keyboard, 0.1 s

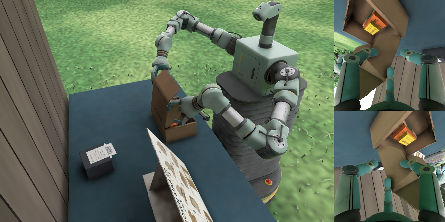R -68 670 1116, -15 68 -72, 52 -56 -64, 56, tips 0 -37 147, 32 19 147, -31 13 146. L 19 670 861, -56 68 47, -2 56 -83, 56, tips 0 37 147, 32 -18 146, -31 -14 146. Base. Camera 853, -2 61 79, 100 3 0

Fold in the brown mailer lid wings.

R> d7 f5 w2 k2 j4 z3 L> d7 f5 w2 k1 e1 j4 z3
